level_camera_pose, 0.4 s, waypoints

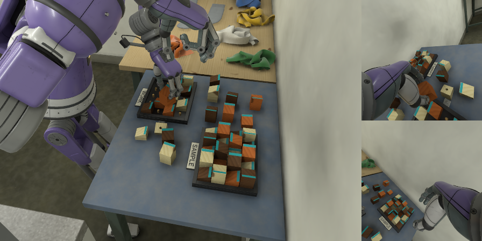R 10 320 506, 1 100 0, 100 -1 5, 51, tips 15 14 124, 24 80 126, 6 80 125, -10 40 66. L -48 587 714, 0 100 -1, -71 0 71, 33, tips 15 -23 124, 24 -71 125, 6 -71 125, -10 -42 56. Base. Camera 730, -1 71 70, 100 1 0
R503580376501600500600499505051t500500500i500500500m500500500r500500500 L488647429500600499429500571033t500500500i500500500m500500500r500500500 B500500500

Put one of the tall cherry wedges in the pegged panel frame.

Rr500500499 L500649451500600500403500526018t502479495i498512497m500510497r500498499
